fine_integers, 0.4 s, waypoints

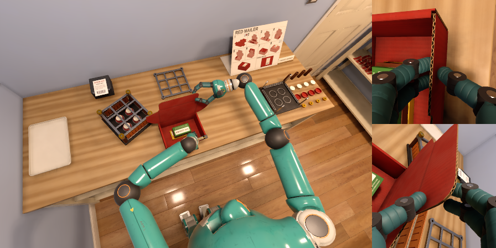R 672 -72 267, 15 90 -40, 68 20 70, 19, tips 0 -18 143, 12 19 145, -12 19 145. L 515 -34 67, 31 -37 -88, -95 -3 -32, 3, tips 0 12 146, 12 -7 147, -12 -8 147. Base. Camera 266 184 974, 36 -20 -91, -33 -94 8
67173,-7214,26665,-10079,-21954,-15250,1934,0,-1757,14326,1151,1912,14526,-1151,1861,14514,51475,-3412,6737,20916,-21621,7660,278,0,1238,14570,1152,-746,14750,-1151,-753,14691,0,0,0

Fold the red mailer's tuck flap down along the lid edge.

66129,-7257,26473,-6021,-25059,-17885,3163,0,-2519,14624,1152,2340,14742,-1152,2261,14614,51513,-3394,6740,20922,-21624,7661,0,0,-2045,12382,1151,1862,13093,-1151,1732,13149,2,-1,0
